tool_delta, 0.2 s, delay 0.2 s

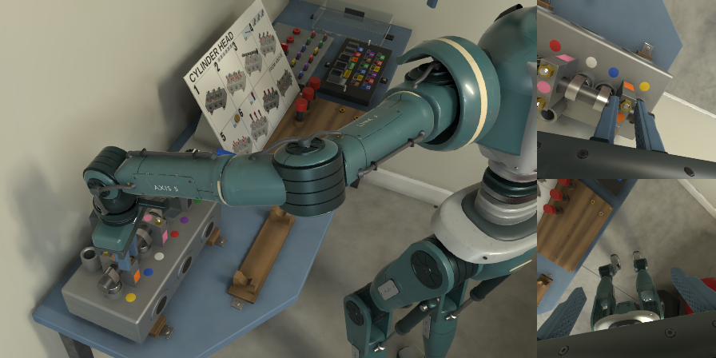R 442 526 1090, 0 100 0, 88 0 47, 110. L -190 773 544, 0 100 0, -17 0 -98, 21. Base. Camera 942, 5 72 69, 100 -7 0

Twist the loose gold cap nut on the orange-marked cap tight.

R500500500 L500499500500500399500 B500500500
